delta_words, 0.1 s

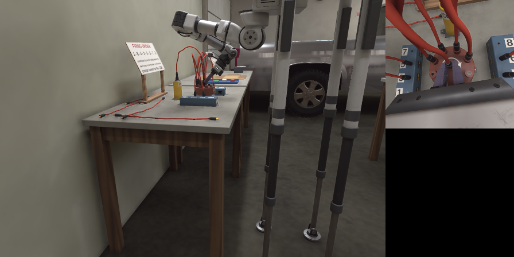R 77 189 1518, -65 75 8, 11 -1 99, 14. Base. Camera 1102, -1 31 95, 100 3 0

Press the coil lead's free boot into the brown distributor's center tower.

R up 1 away 1 tipleft 1 open 10 B500500500
